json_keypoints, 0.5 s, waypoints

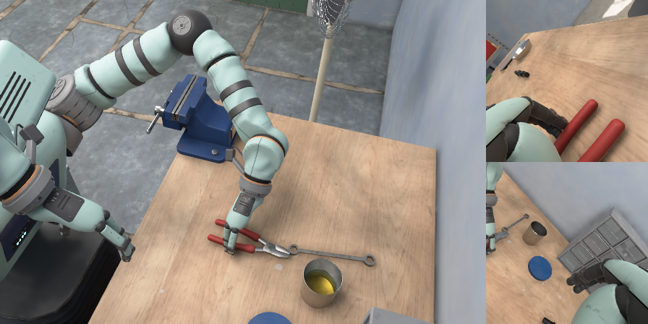R 392 -104 264, 0 0 -100, 100 0 0, 81, tips 13 -10 103, 18 89 104, 3 90 105. L 539 106 13, 0 0 -100, 15 99 0, 48, tips 14 -14 105, 17 -75 108, 3 -73 105. Camera 667 -342 813, -17 62 -77, 96 28 2
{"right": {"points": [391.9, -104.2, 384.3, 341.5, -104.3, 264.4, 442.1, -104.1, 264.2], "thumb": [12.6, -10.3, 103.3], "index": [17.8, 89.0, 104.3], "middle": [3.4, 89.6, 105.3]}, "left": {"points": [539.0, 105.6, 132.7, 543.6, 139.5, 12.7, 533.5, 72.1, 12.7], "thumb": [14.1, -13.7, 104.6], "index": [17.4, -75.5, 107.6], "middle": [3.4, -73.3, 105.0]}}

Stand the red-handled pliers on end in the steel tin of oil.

{"right": {"points": [392.1, -103.9, 384.3, 341.7, -104.0, 264.4, 442.3, -103.8, 264.3]}, "left": {"points": [539.3, 105.0, 159.5, 542.8, 131.4, 39.6, 535.0, 79.5, 39.4], "thumb": [14.8, -41.6, 96.1], "index": [17.3, -59.5, 106.6], "middle": [4.1, -57.0, 101.9]}}
